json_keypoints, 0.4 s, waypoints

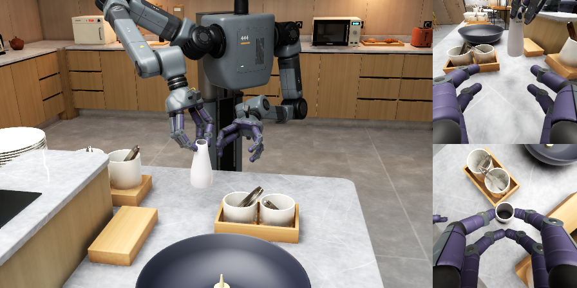R 487 -505 219, 39 7 -92, 9 -100 -4, 28, tips 22 -24 175, 22 24 175, -22 8 170, -22 -8 170. L 427 -312 134, 50 -79 -35, -85 -53 1, 99, tips 22 59 176, 22 -59 176, -22 -59 176, -22 59 176. Camera 1478 -1106 666, -77 52 -36, 57 82 -2
{"right": {"points": [439.8, -513.7, 329.1, 484.9, -481.3, 220.0, 489.4, -529.3, 218.3], "thumb": [22.0, -23.6, 175.4], "index": [22.1, 23.9, 175.0], "middle": [-22.1, 7.9, 170.3], "ring": [-22.1, -7.6, 169.9]}, "left": {"points": [367.3, -217.1, 175.7, 376.8, -344.2, 134.3, 477.6, -280.5, 133.5], "thumb": [22.4, 59.4, 175.8], "index": [22.1, -59.1, 176.0], "middle": [-22.1, -59.4, 176.1], "ring": [-22.1, 59.5, 176.2]}}

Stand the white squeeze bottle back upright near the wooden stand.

{"right": {"points": [466.0, -536.9, 332.7, 508.8, -536.1, 219.3, 497.5, -567.8, 219.8], "thumb": [22.0, -8.1, 170.0], "index": [22.1, 1.9, 166.9], "middle": [-22.1, 2.6, 168.0], "ring": [-22.1, -2.6, 167.8]}, "left": {"points": [361.4, -191.8, 175.8, 368.5, -315.0, 123.7, 469.2, -251.3, 123.0], "thumb": [22.3, 59.6, 175.8], "index": [22.1, -59.2, 176.0], "middle": [-22.1, -59.8, 176.1], "ring": [-22.1, 60.5, 176.1]}}
